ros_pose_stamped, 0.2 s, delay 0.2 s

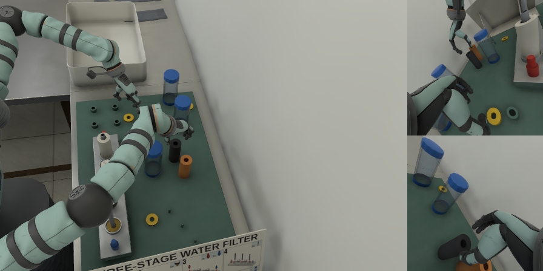R 634 129 134, 0 0 -100, 96 29 0, 50, tips 12 8 104, 18 71 106, 3 71 105. L 492 329 98, -10 -12 -99, -77 64 0, 31, tips 13 -9 91, 13 -69 91, 5 -37 62. Base. Camera 459 -421 985, 25 52 -81, 96 -25 14
right_pose: {position: {x: 0.6336, y: 0.1292, z: 0.1343}, orientation: {x: -0.597, y: -0.803, z: -0.002, w: 0.001}}
right_gripper: {position: 0.0503}
right_thumb: {thumb_x: 0.0122, thumb_y: 0.0077, thumb_z: 0.1044}
right_index: {index_x: 0.0178, index_y: 0.0707, index_z: 0.1057}
right_middle: {middle_x: 0.0035, middle_y: 0.0706, middle_z: 0.1052}
left_pose: {position: {x: 0.4924, y: 0.3289, z: 0.0977}, orientation: {x: 0.425, y: -0.902, z: 0.034, w: 0.070}}
left_gripper: {position: 0.0312}
left_thumb: {thumb_x: 0.0126, thumb_y: -0.0092, thumb_z: 0.0912}
left_index: {index_x: 0.0127, index_y: -0.0692, index_z: 0.0915}
left_middle: {middle_x: 0.0053, middle_y: -0.0367, middle_z: 0.0620}
base: {forward: 0.0000, left: 0.0000, turn_left: 0.000}

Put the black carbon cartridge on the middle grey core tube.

right_pose: {position: {x: 0.6329, y: 0.1296, z: 0.1268}, orientation: {x: -0.597, y: -0.802, z: -0.003, w: 0.000}}
right_thumb: {thumb_x: 0.0123, thumb_y: 0.0071, thumb_z: 0.1044}
right_index: {index_x: 0.0178, index_y: 0.0701, index_z: 0.1057}
right_middle: {middle_x: 0.0035, middle_y: 0.0705, middle_z: 0.1053}
left_pose: {position: {x: 0.4924, y: 0.3291, z: 0.0975}, orientation: {x: 0.425, y: -0.902, z: 0.035, w: 0.071}}
left_gripper: {position: 0.0313}
left_index: {index_x: 0.0127, index_y: -0.0692, index_z: 0.0910}
left_middle: {middle_x: 0.0053, middle_y: -0.0368, middle_z: 0.0616}
base: {forward: -0.0001, left: 0.0001, turn_left: 0.000}
